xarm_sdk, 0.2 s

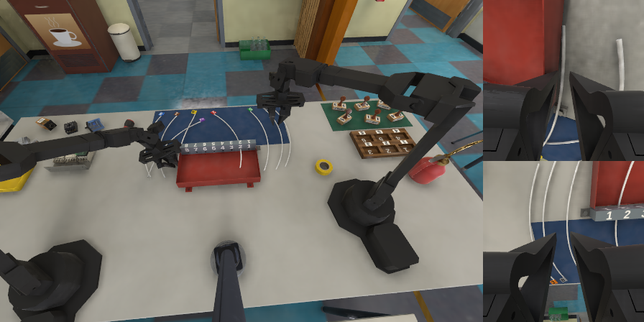R 380 -253 146, 0 2 -100, 15 99 1, 16. L 370 134 21, 2 -31 -95, 10 95 -31, 13. Camera -91 -16 654, 55 -13 -83, -23 -97 0
right.set_servo_cartesian([380.5, -253.1, 146.0, 179.2, -0.3, 171.1])
right.set_gripper_position(206)
left.set_servo_cartesian([369.7, 133.9, 21.1, -161.9, 3.0, 175.2])
left.set_gripper_position(174)

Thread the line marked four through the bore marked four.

right.set_servo_cartesian([380.5, -253.0, 146.0, 179.3, -0.4, 171.2])
right.set_gripper_position(205)
left.set_servo_cartesian([371.1, 133.8, 17.9, -161.8, 3.1, 175.1])
left.set_gripper_position(178)
